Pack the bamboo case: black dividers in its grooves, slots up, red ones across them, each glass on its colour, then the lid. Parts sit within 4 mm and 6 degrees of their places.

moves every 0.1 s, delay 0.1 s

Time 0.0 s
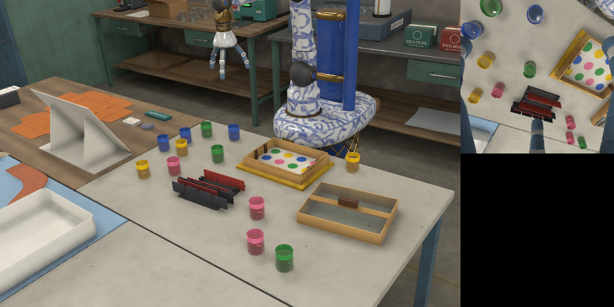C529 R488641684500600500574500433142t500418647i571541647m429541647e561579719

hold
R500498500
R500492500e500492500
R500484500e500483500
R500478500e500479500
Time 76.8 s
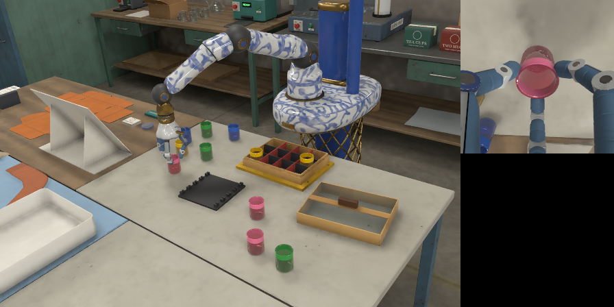C529 R434701630501600500409501460042t500471647i525515646m475515647e502601658

R530462503t500509497i490494496m511493496
R539470503500499499500t500508497i491494497m510494496
R546481503t500513495i485491494m516490493
R550491504501499499500t500520492i476486488m525485487
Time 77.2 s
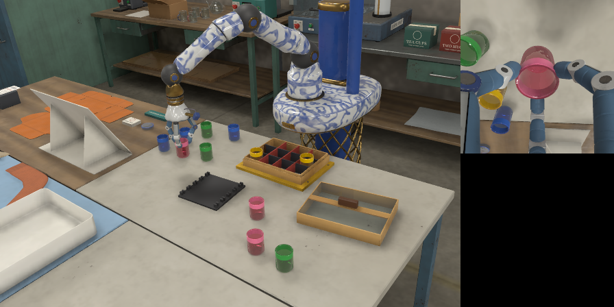C529 R448686631500600500409500459042t500471647i525514646m475515646e515583660

R552498505t500522490i474485486m527484485
R552500505
R552500504500499499500
R552500504t500521491m526483485
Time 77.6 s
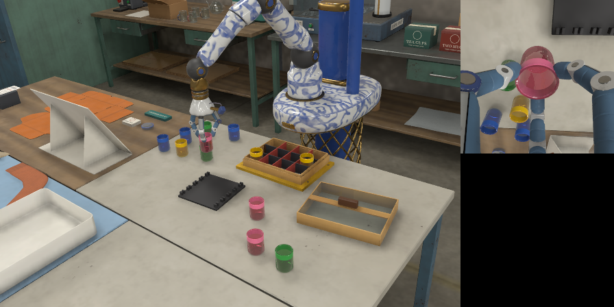C529 R471685633500600500409501458040t500472646i524514646m476515646e529571663

R552500504501499499500
R552500504
R552500505500499499500
R551500505
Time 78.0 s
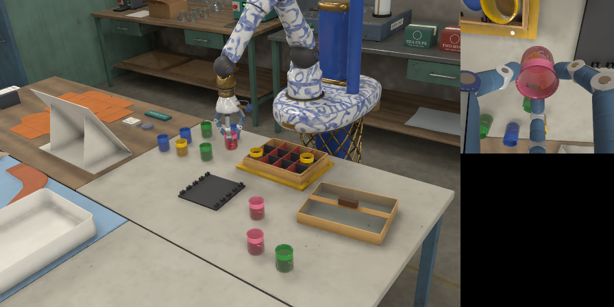C529 R491685634501600501410501457040t500472646i524514646m475515646e538565666

R551500504
R552500504501499500500
R551501504
R550504504500499499500
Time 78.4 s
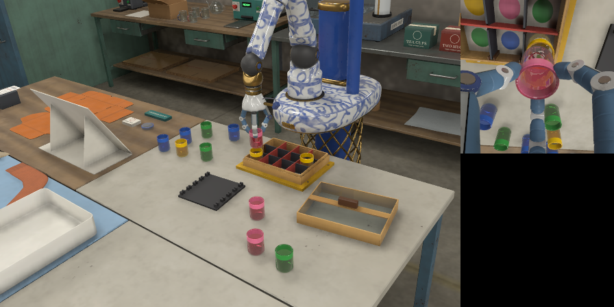C529 R517686635500600501411500455040t500472646i524514646m475515646e552559673

R541510504
R522518503
R508518501
R502509500
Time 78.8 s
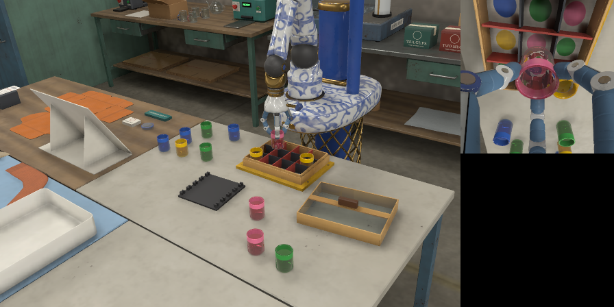C529 R532691636500600501411501455040t500472646i524514646m475515646e554559670

hold
hold
hold
R500508499
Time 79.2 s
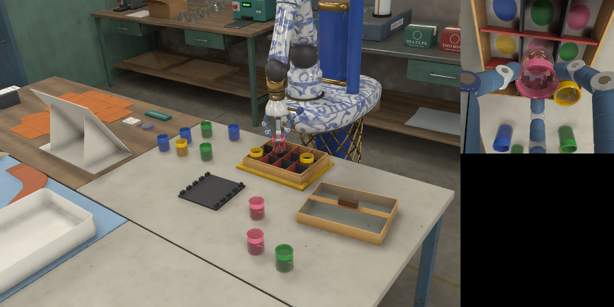C529 R532693636501600501411501455040t500472646i524514646m475515646e554560670

R500516499501500501500
R500520499
R500520500
R500517501
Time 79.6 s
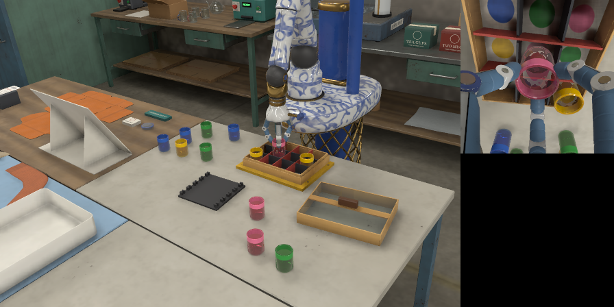C529 R532700636500600502411501455040t500472646i524514646m475515646e551564662

R500512500
R500507500
R500503500t500516494i481488491m520487490
R500502501t500505498i493496497m507495497
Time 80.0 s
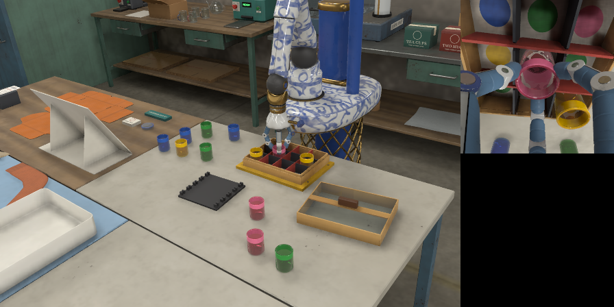C529 R532705636500600502411501455040t500472646i524514646m475515646e549566658

Rt500499500i501500500m499500500
R500501500t500499500i501501500m499501500
Rt500499500i501501500m499501500
Rt500498500i502501500m499501500
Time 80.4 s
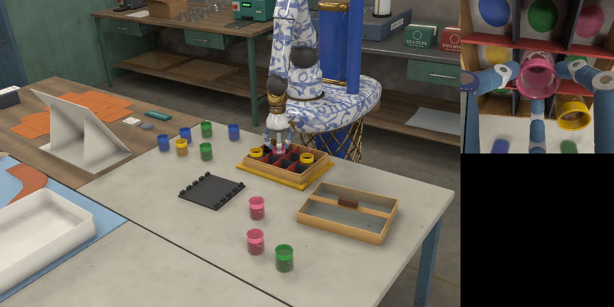C529 R532705636500600502411501455045t500470646i526515646m473516647e549566658

Rt500495500i505503500m496502500
Rt500494500m496502500
Rt500496500
R500494500
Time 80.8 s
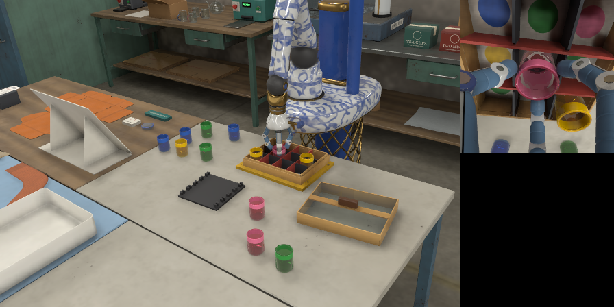C529 R532705636500600502411501455054t500465646i530518646m470518647e549566658

R499481499i501500500
R498474492t500498500i503501500m497501500
R493478474500499500500
R489487458t500498500m498501500e504506488
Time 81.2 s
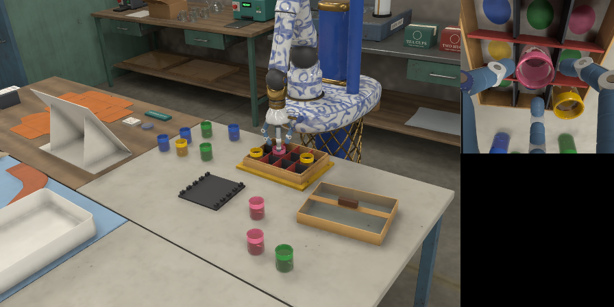C529 R531697633500600501411500455058t500463646i532519646m468519647e553563663

R487495452500499500500e501513477
R487499451
R486501450
R486501450500499500500
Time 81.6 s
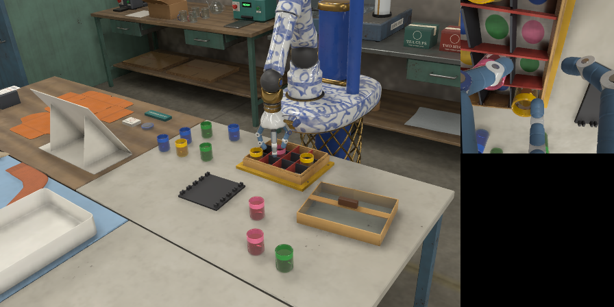C529 R524695612500600502412501453061t500462646i533519646m467519647e552570652

R487501450
R487502451499499500500
R486502450
R486501451499499500500
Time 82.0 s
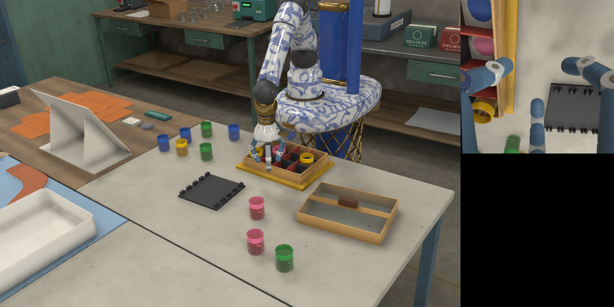C529 R518696590500600503412502452061t500462646i533519646m467519647e548582640

R487501451
R487502450498499500500
R486504450
R487505455499499500500
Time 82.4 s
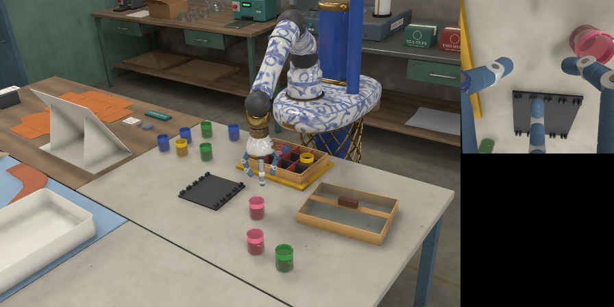C529 R512696570501600502413502451061t500462646i533519646m467519647e544594632

R490505465
R494504477
R497502489
hold
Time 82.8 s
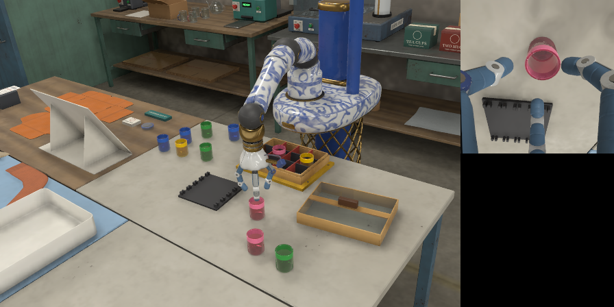C529 R507698554501600502413502450061t500462646i533519646m467519647e539614624

hold
R500506500499500500500
R500513500498500500500t500502500i498499500m502499500
R499517500i497498499m504498499
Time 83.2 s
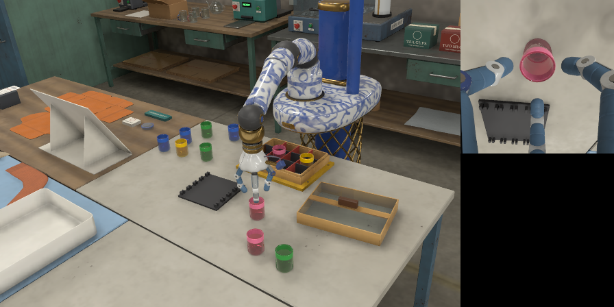C529 R507701554501600501413501450061t500462646i533519646m467519647e539614624

R499516500t500508498i490494497m510494497
R500512500t500504500i497498500m503498500
R500507500t500504500i498499501m503498501
Rt500502501i499499502m501499502
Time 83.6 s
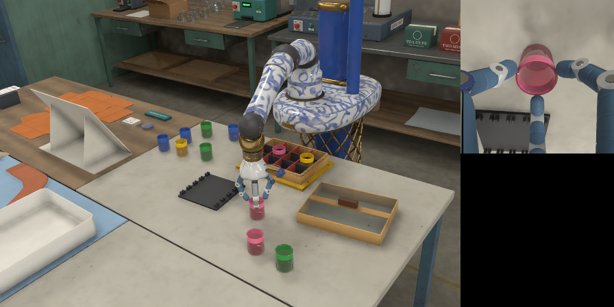C529 R506707554501600500413501450048t500468646i527516645m473516646e539617623

R500500500t500503501m503498501
Rt500504500i497498500
Rt500508498i490495497m511494496
R500498501t500514495i482490492m519489491
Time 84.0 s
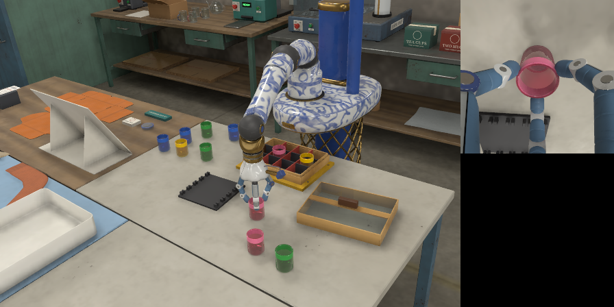C529 R506707554501600500413500450043t500471647i526515647m475515647e539617623

R502485503t500514494i481489491m520488490
R504471505t500512495i485491493m516490492
R509461512t500510496i487493495m514491494
R513457518501499499500
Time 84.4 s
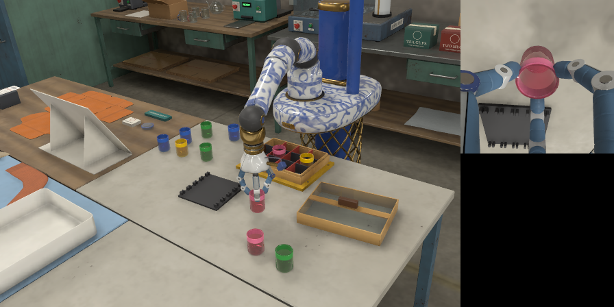C529 R509696556500600500413500450041t500471646i525514646m476514646e541606626

R518461526t500511496
R523470532t500514495i483491493m518490492
R527482537t500519492i477487488m524486487
R529492541t500520491i476487487m525485486
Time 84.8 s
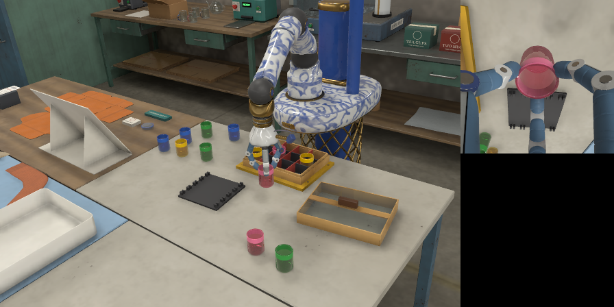C529 R519683569501600500414501449041t500471646i525514646m476514646e549585637

R529497542501499500500
R530499542
R531500542
R530499542
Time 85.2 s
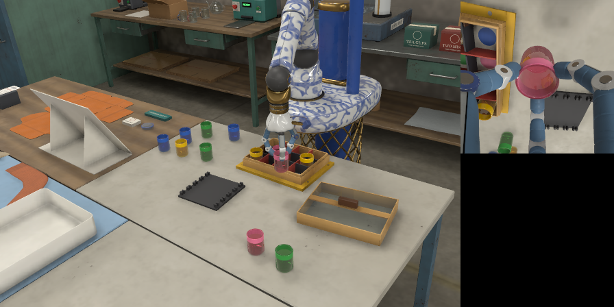C529 R533682588501600500414500449040t500472645i524514645m476514646e557571649

R530499542
R530500542501499500500
R530500542
R530499542
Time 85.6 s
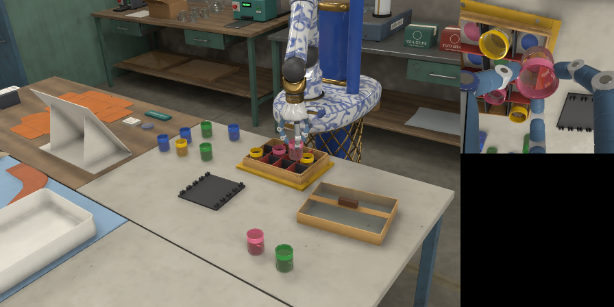C529 R547682606500600500415500448040t500472645i524514645m476514646e562562662

R530500542
R530502541
R527510537501499499500
R522518531
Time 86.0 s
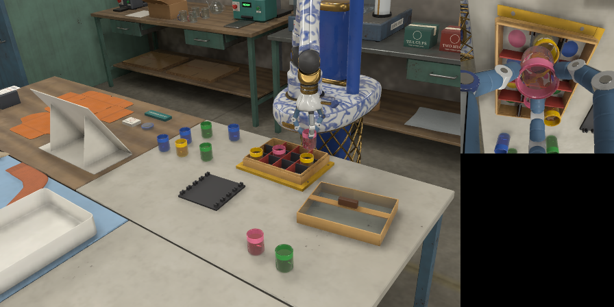C529 R560684624501600500415500447040t500472645i524514645m476514646e566557673

R513523518501500500500
R505522506
R501513501
hold
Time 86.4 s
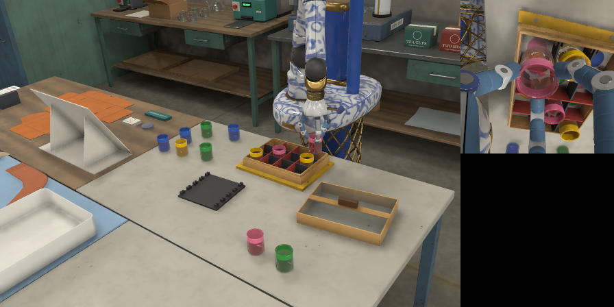C529 R564693628500600501415501447040t500472645i524514645m476514646e568559668

hold
hold
R499500499
hold
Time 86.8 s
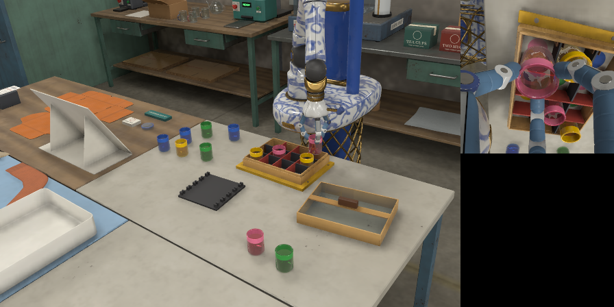C529 R564693628500600501415501447040t500472645i524514645m476514646e567559668

R500504500
R500511500
R500518500
R500521500
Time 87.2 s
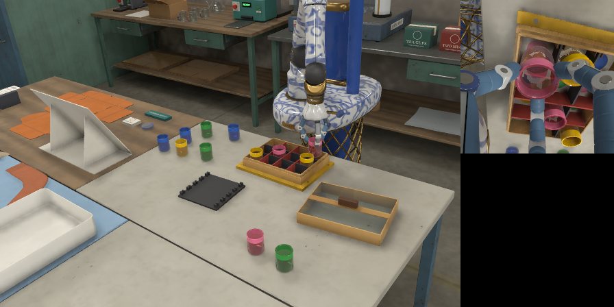C529 R564697628500600501415501447040t500472645i524514645m476514646e568562663

R500519500
R500514500m525484486
R500509500
R500505500
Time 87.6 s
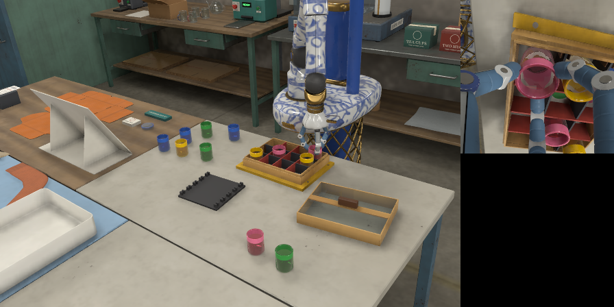C529 R564704628500600501415501447040t500472645i524514645m476514646e567565657

R500503500t500510496i488493495m513491494
Rt500501500i499500500m501500500
Rt500499500i501500500m499501500
R500501500t500499500i501501500m499501500
Rt500498500i501501500m499501500
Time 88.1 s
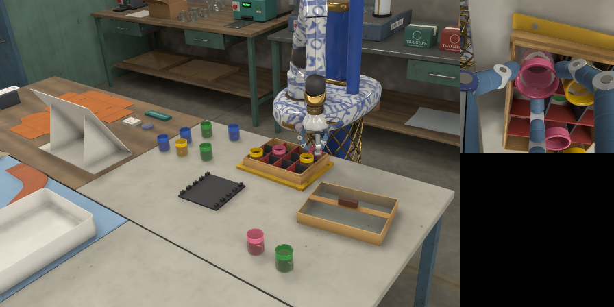C529 R564705628500600501415501447044t500470646i526515646m474515646e567566656

Rt500498500i502501500m498501500
Rt500497500i503502500m497501500
Rm496502500
R500497500t500498500i503502500
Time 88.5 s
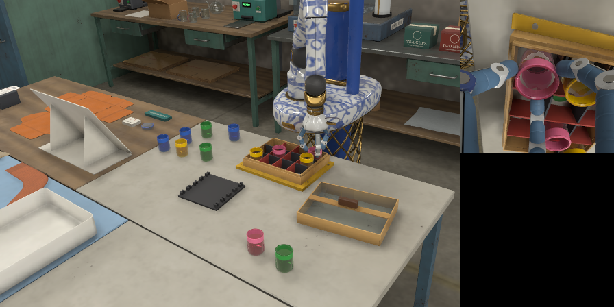C529 R564705628500600501415501447051t500466646i528517646m471517646e567566656

R499485500
R495474501t500496501i504502501m497502500
R478476504
R460484506
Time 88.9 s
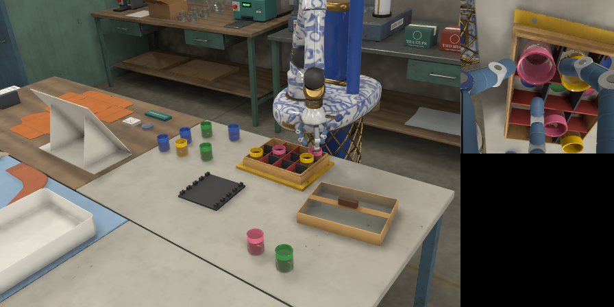C529 R560697629501600500415501447058t500463647i532518646m468519646e565561664

R450492508501501500500
R448498511501502500500t500499500
R449500514500502500500
R449501517
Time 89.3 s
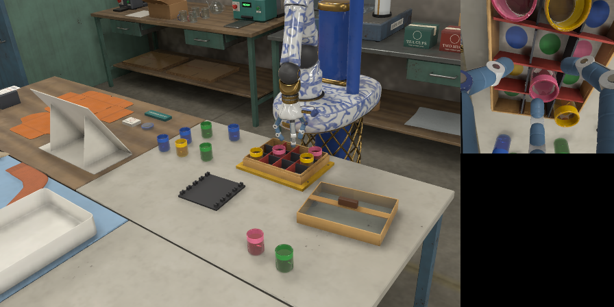C529 R541695633502600501414502449060t500462647i533519647m467519646e557560667

R449501517500501501500
R450500517500502501500e482503501
R450500518e481504500
R450501517500501501500e477505501
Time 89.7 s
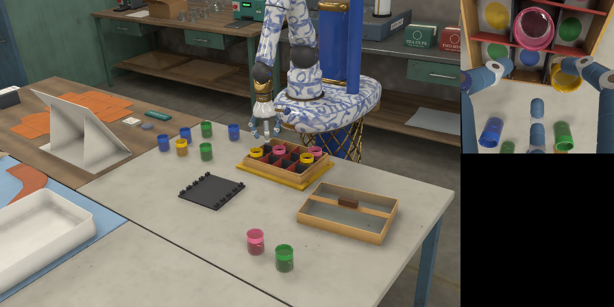C529 R516695643502600500413502451060t500461647i533519647m467519646e545561670

R450501517501502501500e476506502
R450501518
R451500517500501501500
R451500517500501501500
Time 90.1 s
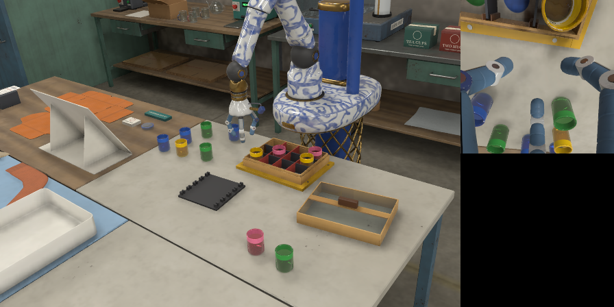C529 R497695650502600501412502452060t500461647i533519647m467519646e536564671

R450500518500501501500
R450501517500502501500
R450501517
R451500517500501501500
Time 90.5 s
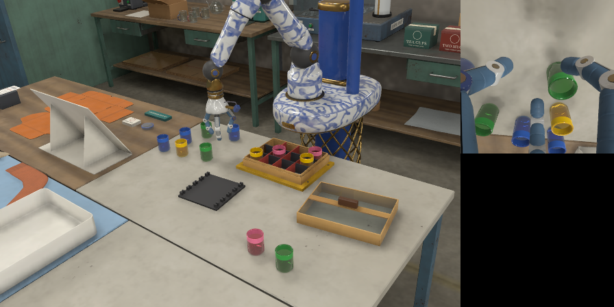C529 R472696660502600500411502454060t500461647i533519647m467519646e521570674

R451500517500501501500
R451500517500502501500
R451500517
R451500517500501501500
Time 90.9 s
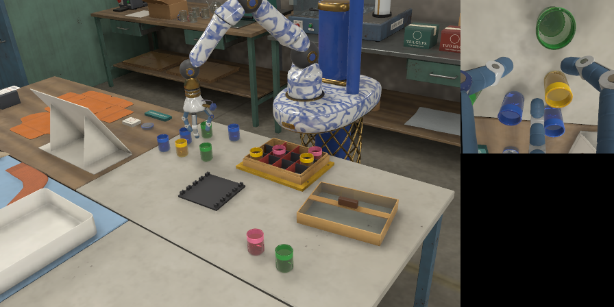C529 R450696668502600500410502456060t500461647i533519647m467519646e509579677

R451501518500501501500
R451501518500502501500
R451502517
R453503516500501501500
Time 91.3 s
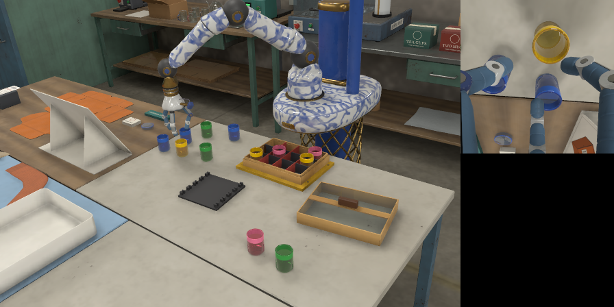C529 R428696677502600500409502458060t500461647i533519647m467519646e497591681

R462505513
R473505509
R486502504
R496500501500501501500
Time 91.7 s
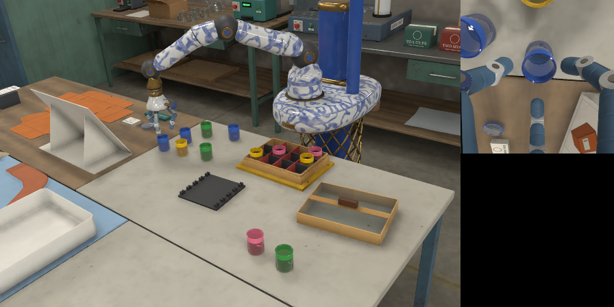C529 R416698681502600500409502458060t500461647i533519647m467519646e490603684

hold
hold
R500507499
R500515499t500503500i498499500m502499500
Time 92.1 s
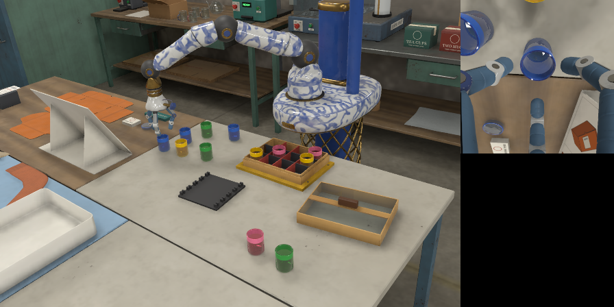C529 R416699681501600500409501459060t500461647i533519647m467519646e490602684

R499518499t500504499i495497499m505497499
R500517500t500502500i498499500m501499500
R500512500t500505500i496498500m504498500
R500507500499500501500i496498500
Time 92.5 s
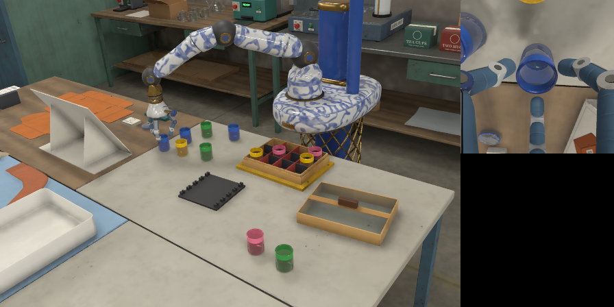C529 R416706681501600500409501459054t500464646i530517646m470517646e488606684

Rt500505500m504498500
R501500500500500500500t500505500i496498500m504498500
Rt500501500i499500500m501499500
Rt500508497i490494496m510494496
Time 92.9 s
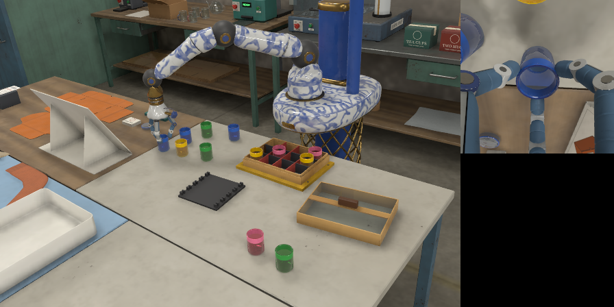C529 R416707681501600500409500459045t500470647i526515647m473516646e488607684

R500497500t500515494i481489491m519489492
R503484498t500517493i479488490m520488490
R507470496t500515494i481489491m519489491
R514460493500501500500i482489492m518489492
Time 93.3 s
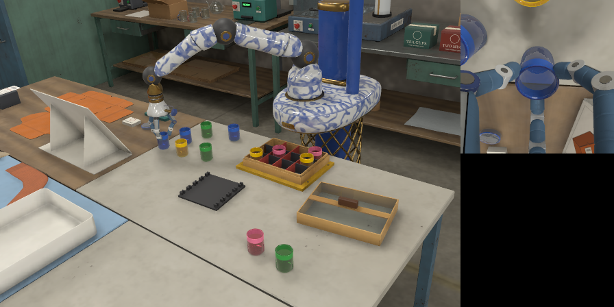C529 R417700680500600500409500459041t500472646i524514645m475515645e490602684

R522457488t500514495
R532463483500502499500i483490493
R539473479500503499500t500517493i480488490m520488490
R543486476501503499500t500520492i477486488m524486488
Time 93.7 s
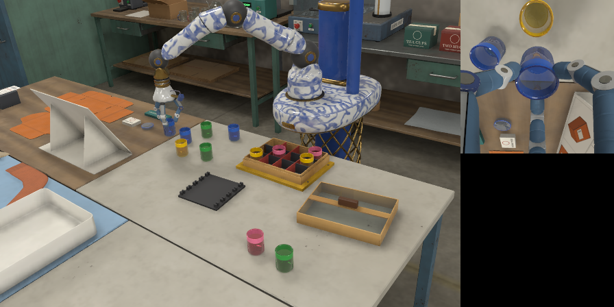C529 R428686674500600500408500462041t500472646i524514646m475515645e499589681

R546495475501503499500i476486488
R547499474500503499500
R548500474500503499500i476486487
R548500474500503499500
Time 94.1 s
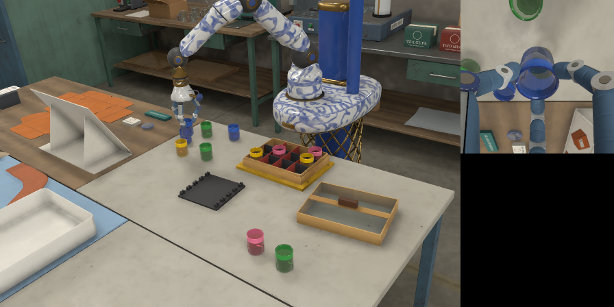C529 R451684661500600500406500467040t500472646i524514645m475515645e515574675

R547500474500503499500
R546499475500503499500
R547499474500503499500
R547500474500503499500
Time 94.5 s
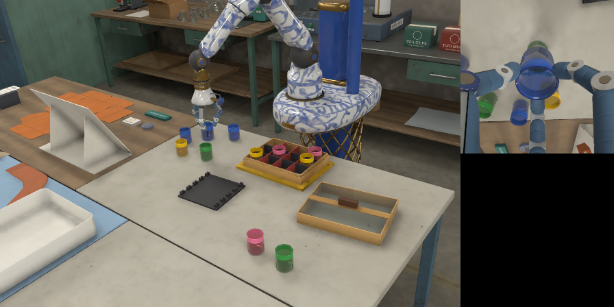C529 R471684648501600500404501471040t500472646i524514645m475515645e528567672

R547500475500503500500
R547499475500503500500
R547499474500503499500m524485487
R547500474500503499500
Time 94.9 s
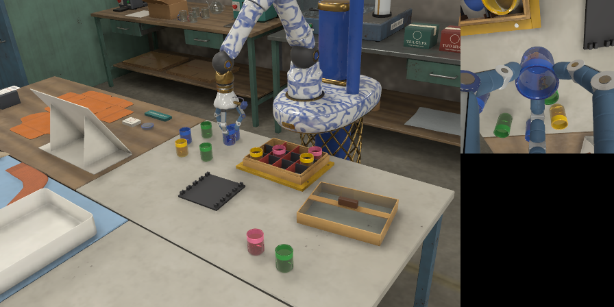C529 R489684638500600501403500475040t500472646i524514645m475515645e537564670

R547499474500503499500
R547499475500503499500
R547500475500503499500
R547500474500503499500
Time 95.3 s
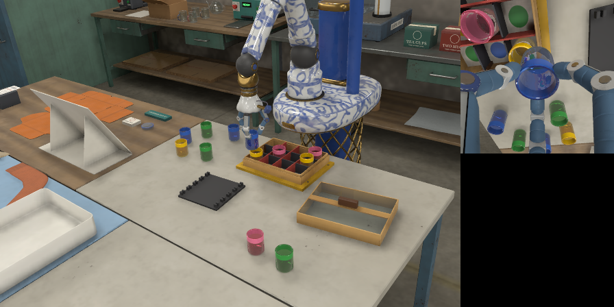C529 R512684624501600501402501481040t500472646i524514645m475515645e548562667

R547499474500503500500e522500492
R547499475500503500500e522501491
R547501475499503499500
R546507475499503499500
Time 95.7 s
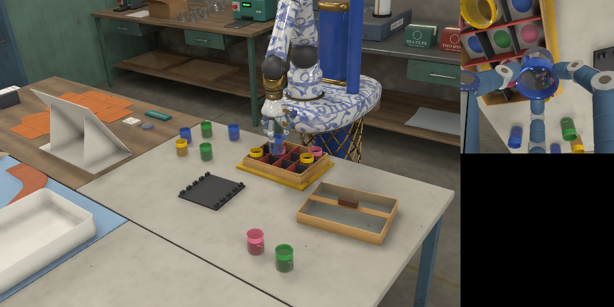C529 R530683614500600501401500485040t500472646i524514645m475515645e555562664

R541513478
R526519486500501500500
R510522495
R502515499m523484488
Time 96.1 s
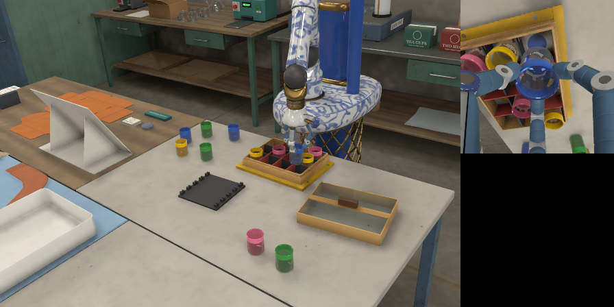C529 R545692605500600502401500487040t500472646i524514645m475515645e561567654

hold
hold
hold
R499507500499501499500
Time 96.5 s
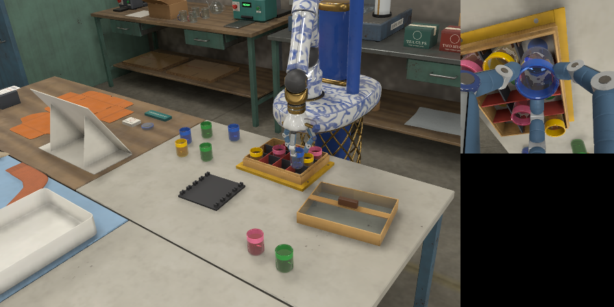C529 R545693605500600501401500487040t500472646i523514645m475514645e561567654

R500515500
R500519500
R500520500
R500517500
